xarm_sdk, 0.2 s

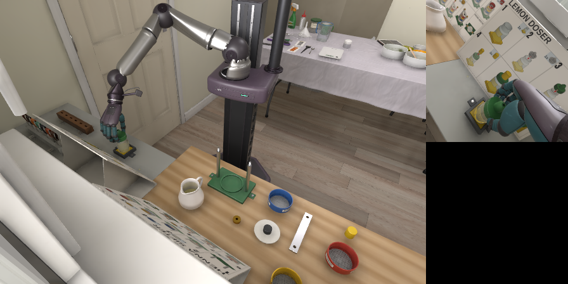R 476 -359 98, -2 0 -100, 98 20 -2, 45, tips 14 17 124, 21 77 125, 4 78 125, -13 70 122, -28 73 109. Base. Camera 1053 343 771, -69 -31 -66, -41 91 0
arm.set_servo_cartesian([476.3, -358.8, 97.9, -179.0, -0.2, 101.8])
arm.set_gripper_position(396)
arm.move_thumb(14.5, 17.3, 124.3)
arm.move_index(21.5, 76.6, 125.3)
arm.move_middle(3.8, 77.6, 125.3)
arm.move_ring(-12.7, 70.4, 121.9)
arm.move_little(-27.6, 72.8, 109.3)
base.move(0.0, 0.0, 0.0)

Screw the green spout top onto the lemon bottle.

arm.set_servo_cartesian([476.3, -357.4, 95.6, -179.7, -0.1, 74.3])
arm.set_gripper_position(264)
arm.move_thumb(18.1, 50.9, 114.1)
arm.move_index(20.3, 56.0, 120.5)
arm.move_middle(4.3, 64.9, 122.2)
arm.move_little(-27.5, 72.7, 109.3)
base.move(0.0, -0.1, 0.0)
